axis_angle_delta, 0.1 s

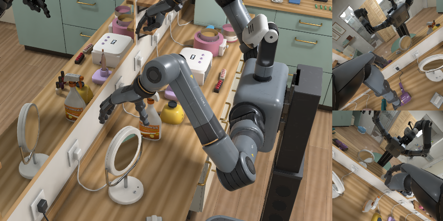R 482 3 632, 0 -1 -100, 100 0 0, 0, tips 38 80 95, 30 112 120, 6 40 67, -13 37 63. L 417 465 606, 0 1 -100, -100 -2 0, 96, tips 17 13 122, 29 -106 123, 6 -107 125, -18 -107 121. Camera 38 1379 1423, 21 -75 -62, -95 -30 3

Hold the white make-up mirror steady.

right position: 0.0 0.0 0.0; rotation: 0.71 -0.13 0.70 0.1; gripper: 0.0; thumb: -0.3 -0.2 0.1; index: 0.0 -0.2 0.1; middle: 0.0 0.0 -0.3; ring: 0.0 0.0 -0.3
left position: 0.0 0.0 0.0; rotation: -0.62 -0.38 -0.69 0.1; middle: 0.0 0.1 0.0; ring: 0.0 0.1 0.0
